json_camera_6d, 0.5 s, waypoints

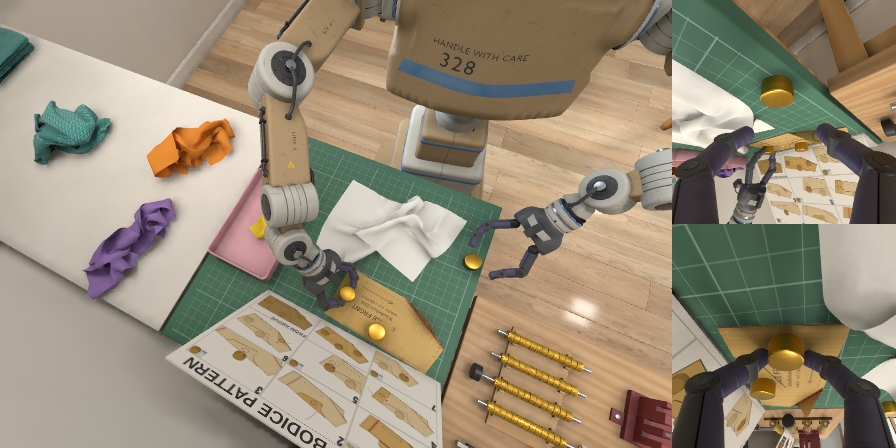R 22 155 709, 44 55 71, 58 -78 24, 28, tips 0 -21 146, 0 24 146. L 315 71 673, -56 52 64, 40 85 -35, 59, tips 0 39 146, 0 -37 147. Base. Camera 1522, -7 -34 -94
{"right": {"position": [0.022, 0.155, 0.709], "rotation": [-0.685, -0.304, 0.662, 0.577, -0.781, 0.239], "gripper": 0.028, "thumb": [0.000, -0.021, 0.146], "index": [0.000, 0.024, 0.146]}, "left": {"position": [0.315, 0.071, 0.673], "rotation": [0.729, -0.061, 0.682, 0.395, 0.851, -0.346], "gripper": 0.059, "thumb": [0.000, 0.039, 0.146], "index": [0.000, -0.037, 0.147]}, "base": [0.000, 0.000, 0.000]}

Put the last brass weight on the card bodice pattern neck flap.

{"right": {"position": [0.022, 0.155, 0.709], "rotation": [-0.686, -0.303, 0.661, 0.576, -0.782, 0.239], "gripper": 0.013, "thumb": [0.000, 0.001, 0.137], "index": [0.000, -0.007, 0.132]}, "left": {"position": [0.321, 0.066, 0.683], "rotation": [0.730, -0.063, 0.681, 0.395, 0.852, -0.344], "gripper": 0.062, "thumb": [0.000, 0.040, 0.146], "index": [0.000, -0.039, 0.147]}, "base": [0.000, 0.000, 0.000]}
